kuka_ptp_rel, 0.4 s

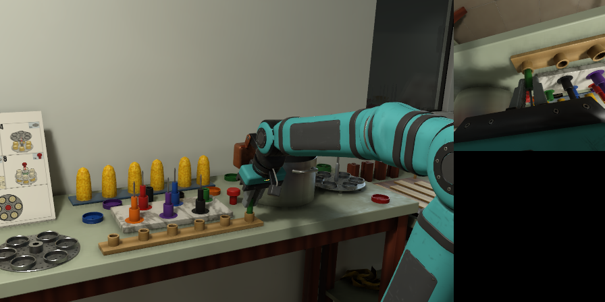R joints 7 -24 127 3 47 -6, 514 -49 65, 50 -3 -87, 5 100 0, 15. Camera -492 639 505, 83 -50 -24, -51 -86 3

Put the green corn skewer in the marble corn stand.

PTP_REL {A1 -0.83, A2 0.92, A3 -6.25, A4 -0.74, A5 5.27, A6 1.35}
GRIP(8.7)
